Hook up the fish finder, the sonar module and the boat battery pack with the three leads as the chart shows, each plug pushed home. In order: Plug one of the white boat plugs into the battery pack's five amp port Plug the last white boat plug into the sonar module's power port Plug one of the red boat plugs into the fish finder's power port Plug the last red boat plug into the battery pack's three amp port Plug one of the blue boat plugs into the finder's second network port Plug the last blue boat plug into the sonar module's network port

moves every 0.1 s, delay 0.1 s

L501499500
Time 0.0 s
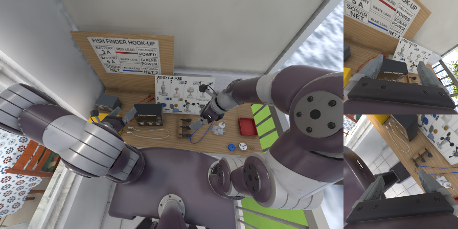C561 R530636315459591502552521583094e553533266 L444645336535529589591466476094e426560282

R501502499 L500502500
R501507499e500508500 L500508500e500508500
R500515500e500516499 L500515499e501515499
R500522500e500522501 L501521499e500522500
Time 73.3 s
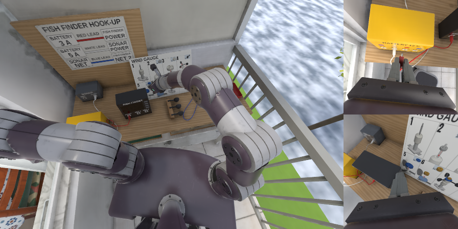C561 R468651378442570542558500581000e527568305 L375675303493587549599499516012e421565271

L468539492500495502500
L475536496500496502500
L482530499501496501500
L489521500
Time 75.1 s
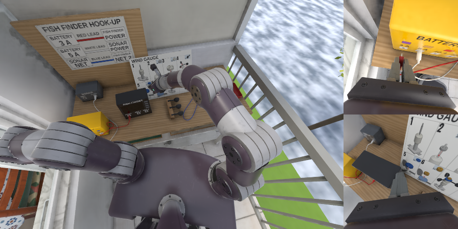C561 R468651378442570542558500581000e527568305 L360696304488587549597500524012e404587272

L500499505
L500499505
L500498505
L499498505
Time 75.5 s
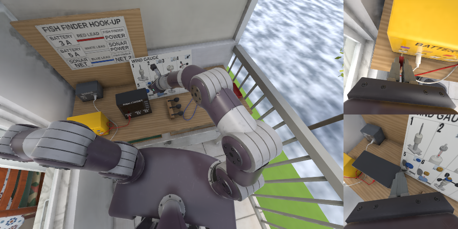C561 R468651378442570542558500581000e527568305 L360696306487587548597500524012e404588273

L499499505
L499499505
L499499506
L499499507
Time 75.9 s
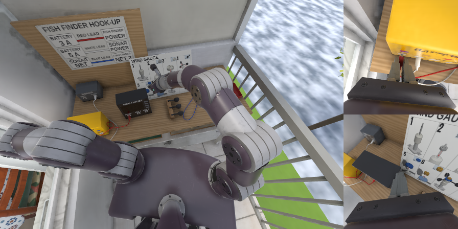C561 R468651378442570542558500581000e527568306 L359696308488587548597500524012e404588275

L498499508501500500500
L498499509
L498499508
hold
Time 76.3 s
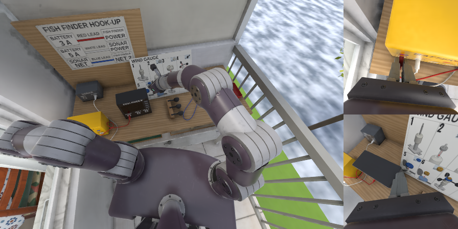C561 R468651378442570542558500581000e527568306 L359696310488587548597500524012e403588276

L501499501500500500500
L500499501501500501500
hold
hold
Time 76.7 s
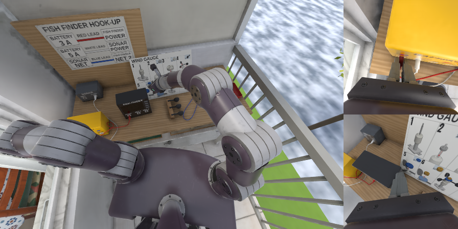C561 R468651378442570542558500581000e527568305 L359696309488587548597500524012e404587276

hold
hold
L501499500500500500500
hold
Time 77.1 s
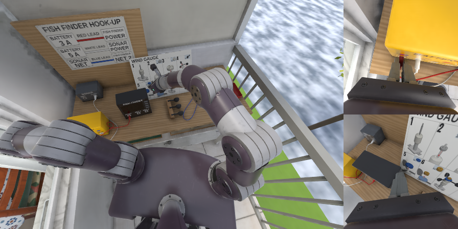C561 R468651378442570542558500581000e527568306 L359696309488587548597500524012e404588276

hold
hold
L501499499
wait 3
L501499499500500500516
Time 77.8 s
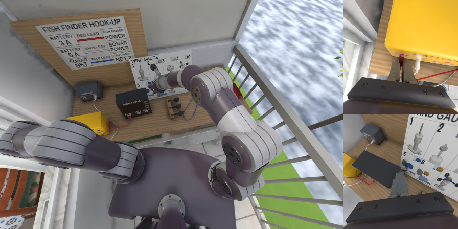C561 R468651378442570542558500581000e527568305 L359696309488587548597500524012e404587275

hold
hold
hold
R501499499500500500540
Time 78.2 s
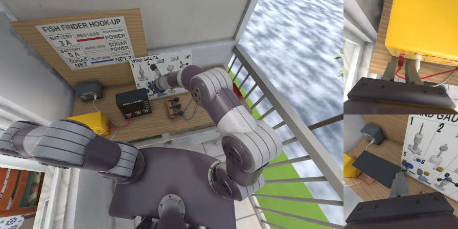C561 R468651378442570542558500581000e527568305 L359696309488587548597500524028e404587275

R505500498500500499540 L501497499
R511502495500500498527 L501493499501500500500
R522505492499500496500 L503488495
R534508488499499493500 L506483489
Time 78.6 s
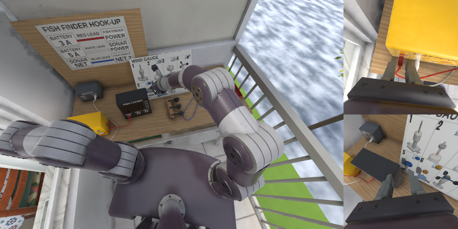C561 R471652377444571542558498581042e528568305 L359694309488587548597500524028e404587275

R544511485499499491500 L512480485
R551513484499499489500 L519479483
R554514483498499488500 L525481485
R556514483498499487500 L527485489
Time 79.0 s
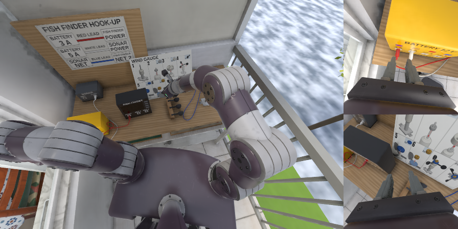C561 R490657371453579540556492582042e535564302 L365686303487587549597501525028e409579272

R556513483498499487500 L523491495
R557513482498498487500 L516494499
R557512482498498486500 L510497501
R556511482498499486500
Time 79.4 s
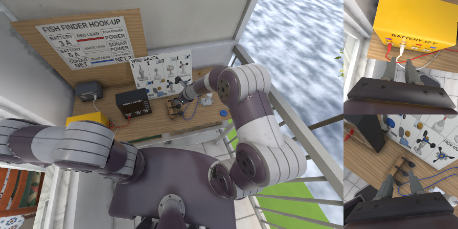C561 R514662364467587537552483584042e542559300 L373682301487587548597500524028e416573270

R556510482498499486500
R558509482498499486500
R558508483497499486500
R559507483497499486500
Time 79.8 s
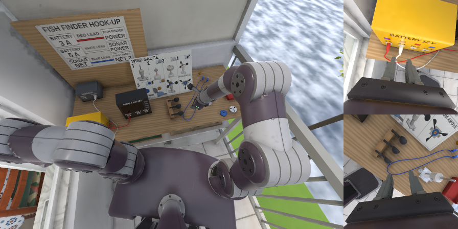C561 R538666357484592535546476585042e549556298 L373683301488587548597500524028e416573270

R559506483497499486500
R559505483496498485500
R557504484496498486500
R553504484496499487500
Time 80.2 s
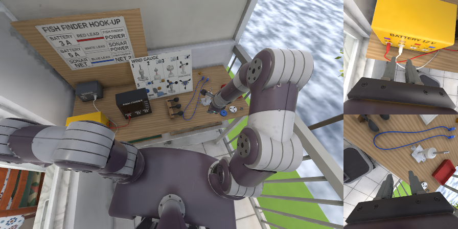C561 R562668351502595530538471588042e557551302 L373683301488587549597500524028e416573270

R549503484496499487500
R542503485496500489500
R532502488497500492500
R522501492498500494500
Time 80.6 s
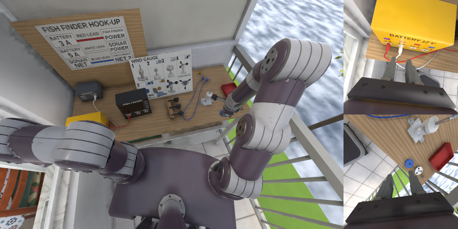C561 R581668345516595526532470590042e564549305 L373683301488587548597500524028e416573270

R513500496
R505500498499500498500
hold
hold
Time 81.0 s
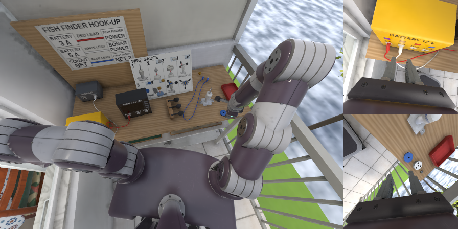C561 R585669344520595525530470590042e567549305 L373683301488587548597500524028e416573270

hold
B500499502
B499497507
B498493514
B497489521
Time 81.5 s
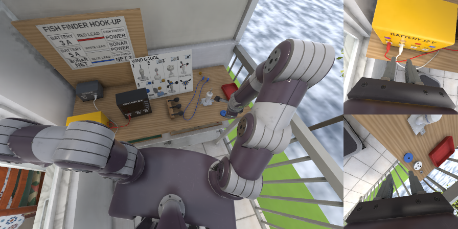C561 R585669344520595525530470590042e567549305 L373683301488587548597500524028e416573270

B497486529
B496482537
B495479544
B494476550
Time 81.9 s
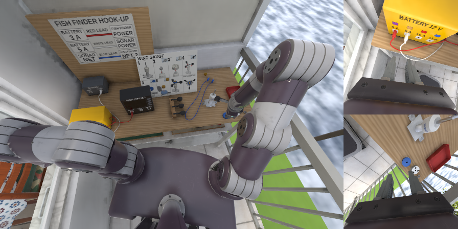C561 R585669344520595525530470590042e567549305 L373683301488587548597500524028e416573270

B494472556
B494469562
B493467567
B493465572
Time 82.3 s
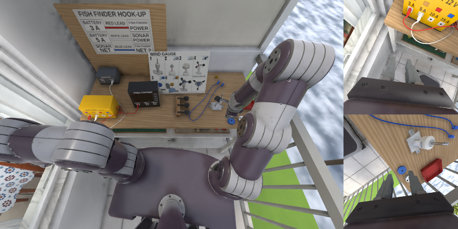C561 R585669344520595525530470590042e567549306 L373683301488587549597500524028e416573270

B493464575
B493462578
B492460581
B492459584
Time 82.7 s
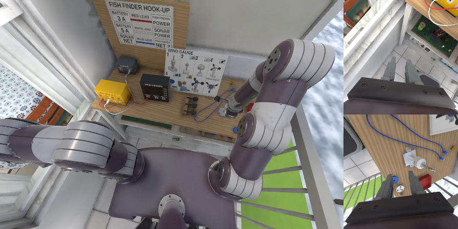C561 R585669344520595525530470590042e567549306 L373683301488587549597500524028e416573270

B492459584
B492459584
B492458585
B492458584
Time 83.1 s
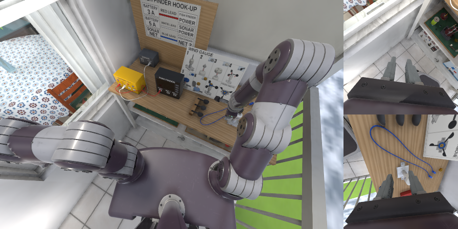C561 R585669344520595525530470590042e567549306 L373683301488587549597500524028e416573270

B492460582
B493461580
B493463576
B493465572
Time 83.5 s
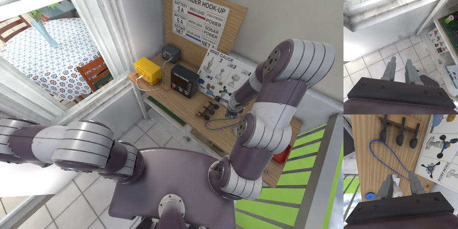C561 R585669344520595525530470590042e566549306 L373682301488587549597500524028e416573271

B493466568
R500499500 B493468564
B494472558
B495475552
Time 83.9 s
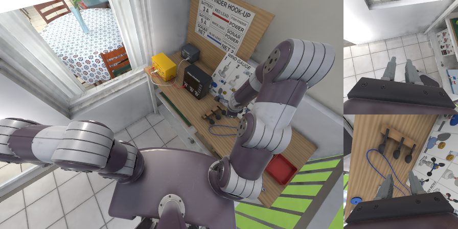C561 R585669344520595525530470590042e566549306 L373682301488587549597500524028e416573270

B495478546
B495481540
B496484532
B497488524
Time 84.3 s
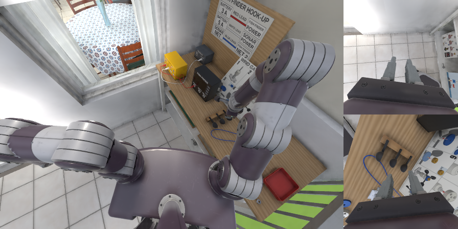C561 R585669344520595525530470590042e566549306 L373682301488587549597500524028e415573270

B498492517
B499496509
hold
hold
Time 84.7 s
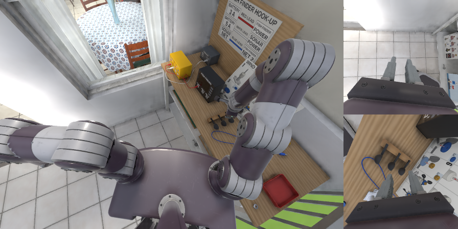C561 R585669344520595525530470590042e566549306 L373682301488587549597500524028e415573270

hold
hold
hold
R507501496499500500500
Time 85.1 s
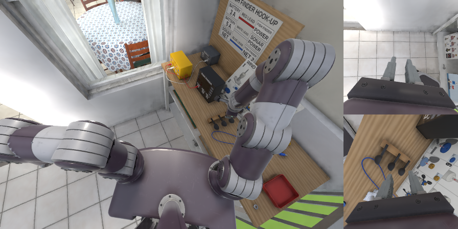C561 R585669344520595525530470590042e567549305 L373683301488587548597500524028e416573270

R514504491498500500500
R525507485497500499500
R535510479495500498500
R543512474494500498500
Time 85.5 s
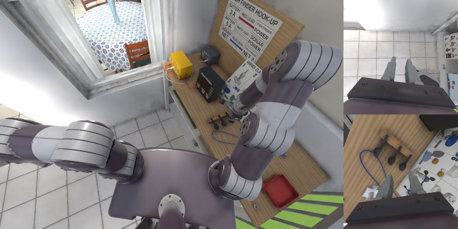C561 R593671340521595521530473592042e571550305 L373683301488587548597500524028e416573270

R547513471494500498500
R549514468493500498500
R548513467493500498500
R547512466493500497500
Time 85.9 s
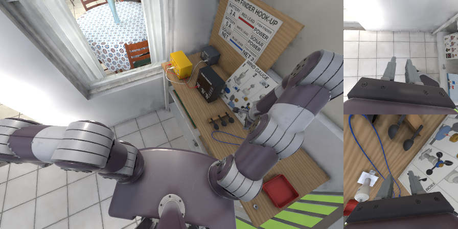C561 R612677328523597513529481594042e584554303 L373683301488587548597500524028e415573270

R547512465493500497500
R548512466493500497500
R548512467494499497500
R549513470494499497500
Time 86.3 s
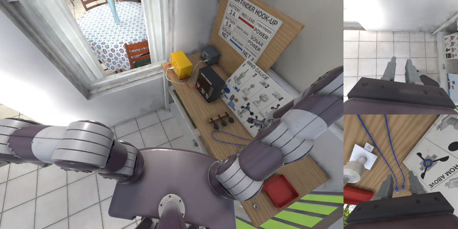C561 R633682314526597504528489595042e599560298 L373682301488587548597500524028e415573270

R550514472494499496500
R550515474495499496500
R551515476495499496500
R550514477495498496500
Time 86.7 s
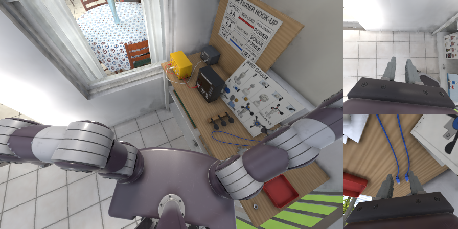C561 R653689302530595498526494596042e611569291 L373682301488587548597500524028e415573270

R548514479496498496500
R541512482497499496500
R534509485497499496500
R524505490
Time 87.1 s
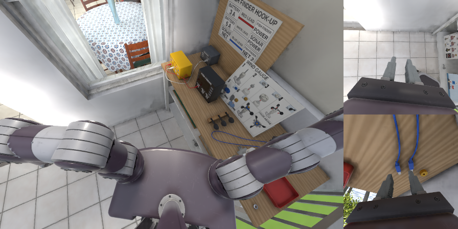C561 R672696294534594493524498597042e620580286 L373682301488587548597500524028e415573270

R515503495499499498500
R508501498
hold
hold
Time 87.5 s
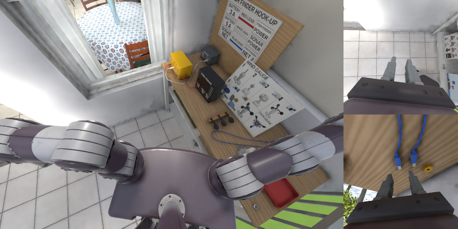C561 R677697291536593492522499597042e623584284 L373682301488587548597500524028e415573270

hold
hold
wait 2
R499499501
hold
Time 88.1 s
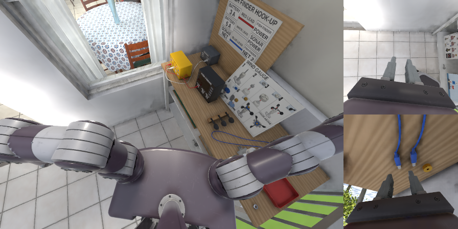C561 R678697292537593492522499597042e623584284 L373682301488587548597500524028e415573270

R499499501
hold
hold
R500503499499500500483
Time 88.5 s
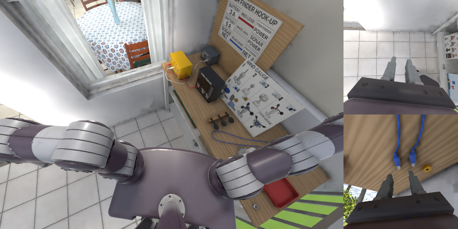C561 R677697292537593492522499597042e623584284 L373682301488587548597500524028e415573270

R500508499
R499513499
R500515500500501500500
R500512500
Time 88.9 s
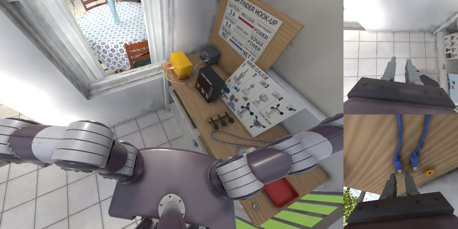C561 R677701292536593491523500597025e624587284 L373682301488587548597500524028e415573270

R500508500
R500503500
R499500500500500500475
hold
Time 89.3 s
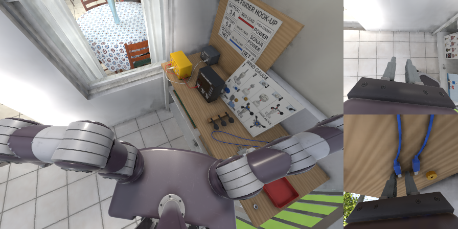C561 R677704292536593491523500597025e624591285 L373682301488587548597500524028e415573270

hold
hold
hold
R499495500
R497489501 L500500500
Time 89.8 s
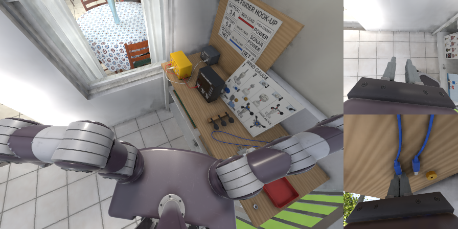C561 R677704292536593491523500597007e624591285 L373682301488587548597500524028e415573270

R489480505 L503500501500500499500
R479472510500499501500 L508500504500501498528
R464467517500499502500 L519499510499503495500
R451465522500499503500 L533499516499505492500
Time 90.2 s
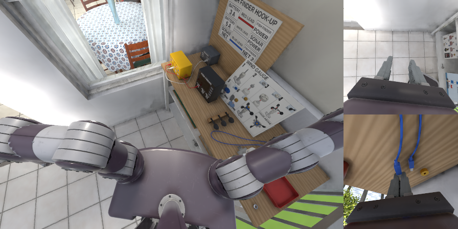C561 R671695295536593492522500597007e621582286 L376682303490587548597498523056e416573271

R443464525500499503500 L547498522498506490500
R440465525501498503500 L556496525498507488500
R438465525502498502500 L562495526498508487500
R437467523502498501500 L562494525498508487500
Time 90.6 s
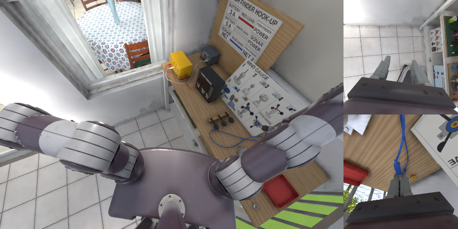C561 R648679306534594493520500598007e606564292 L397681312507589546598484515056e420568276

R436467523503497500500 L562492524498508487500
R437468521503496499500 L562490522498507487500
R436468520504496499500 L563489521498507487500
R435468518506496499500 L564488520497507487500e515490523
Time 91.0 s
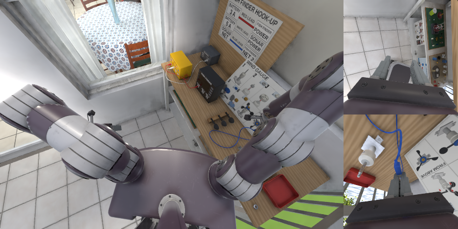C561 R621664315537593499515495599007e585549294 L423678322527587540594468506056e427563285

R434469516507495499500 L564487519497507487500
R434470514507494499500 L563487517497507488500
R434470512508494500500 L564486516498507488500
R434470510509493501500 L564485516498506488500
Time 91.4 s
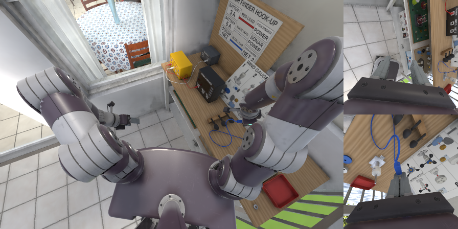C561 R593651322540591512507484599007e563538286 L450673331545584531588453499056e436559294

R435471508510492502500 L564485514497506488500
R437474507510491503500 L565484513497506488500
R449488512509489503500 L565483513497505488500
R467505518508487503500 L563483513497505488500
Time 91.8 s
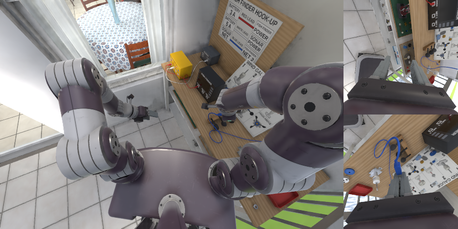C561 R567639326537588530495470595007e551532269 L478667338560577523580440495056e448558301

R486523526507485502500 L563484512496505489500
R499535531507483502500 L562484511496504489500
R504533526506483503500 L553486509497503490500
R505523519505484504500 L544487507498503492500
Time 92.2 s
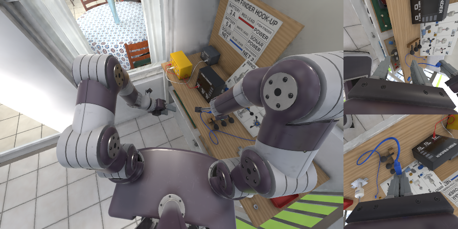C561 R562650337527585545476461589007e549537278 L503661342572568514570428494056e459558306

R505517516505484503500 L539488504498503493500
R503512512503486503500 L534489503498502494500
R501506507499490504500 L527492504499501495500
R502502506497492503500e506507497 L522493504499501496500
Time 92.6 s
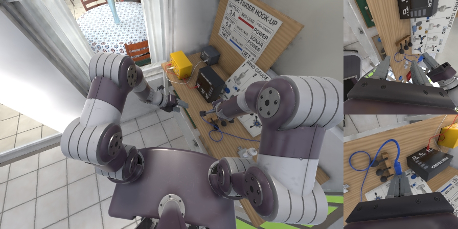C561 R563657344512584553460456580007e553548280 L519657345577563509563423494056e466559309

R502501505497493503500 L521493503499501496500
R502501505497493503500 L521493503499501496500
R501501504497492504500 L521494502499501496500
R499501505496492505500 L522494503499501497500
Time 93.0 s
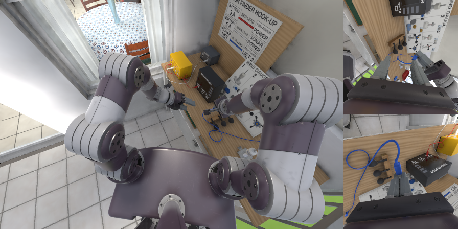C561 R564658346503587549453458578007e556549282 L528655347581559507559420494056e471560311

R499499505494492505500 L522493503499501497500
R499497503493492506500 L521492502499501496500
R498497502493493506500 L521493501499501496500
R498498502493493505500 L523493501498501496500
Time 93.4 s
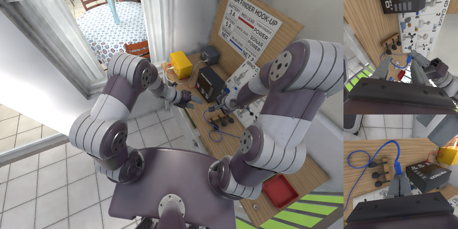C561 R564657348491591541448461576007e561543294 L537652348583555504555417495056e475562311

R499497502492492506500 L529491503498501496500
R501495501491492505500 L531490503498501496500
R502496499493495503500 L526491502499501496500
R501498499497498501500 L516494501499500497500
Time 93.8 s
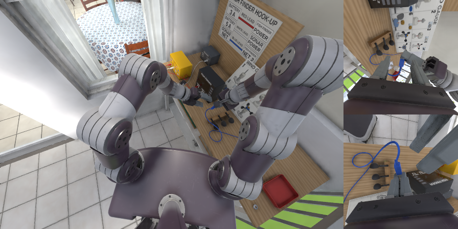C561 R564656350480594529442465574007e564543297 L550649350586551501551414497056e480564312

L506496500
hold
hold
hold
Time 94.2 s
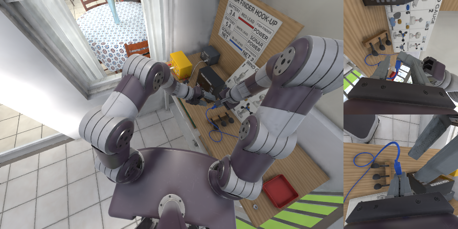C561 R564656350480594528442466574007e565543297 L553648350587549501549413498056e483564313

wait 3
R499499498 L498500499
R498499498
hold
hold
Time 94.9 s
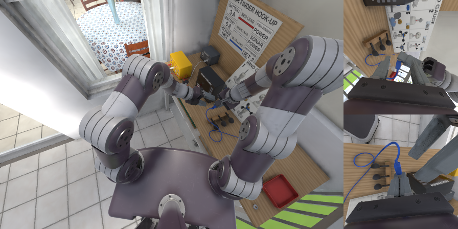C561 R564656349480594528442466574007e565543297 L553648350587549501549413498056e482565313

Re499505495 L499499499501500500472e498503497
L500501497
L502502494
L504504490501501499500
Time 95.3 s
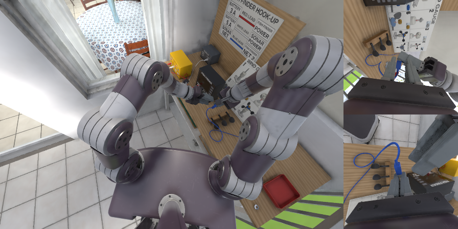C561 R564654349480594528442466574007e564542295 L553647349587549502549413497028e482563312

R500500499 L506507488
L507506488
L507504489
L505503491
